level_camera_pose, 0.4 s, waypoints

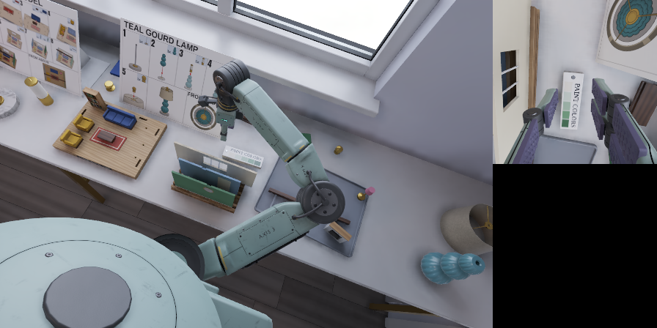R 27 759 480, 0 100 2, 20 -2 98, 40. Base. Camera 911, 11 90 43, 99 -12 0
R507690370500600502520498598040 B500500500

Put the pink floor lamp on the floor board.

R543690359500600501514499599040
